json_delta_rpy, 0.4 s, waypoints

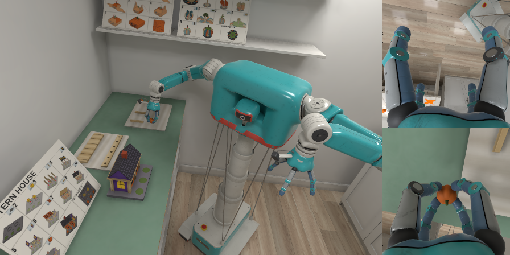R 217 -547 92, 23 2 -97, -97 9 -23, 28, tips 0 -19 123, 20 0 123, 0 22 123, -21 0 123. L 385 327 364, 0 0 -100, 0 -100 0, 126, tips 0 73 123, 73 0 123, 0 -73 123, -73 0 123. Base. Camera 1056 384 934, -66 -48 -58, -64 76 10

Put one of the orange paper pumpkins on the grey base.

{"right": {"position": {"x": 47.4, "y": 58.0, "z": 9.4}, "rotation": {"roll": -7.4, "pitch": 2.0, "yaw": 24.9}, "grip": 0.10, "thumb": {"thumb_x": 0.0, "thumb_y": 7.4, "thumb_z": -2.4}, "index": {"index_x": -11.3, "index_y": 0.0, "index_z": -4.6}, "middle": {"middle_x": 0.0, "middle_y": -12.1, "middle_z": -4.3}, "ring": {"ring_x": 10.2, "ring_y": 0.0, "ring_z": -4.1}}}
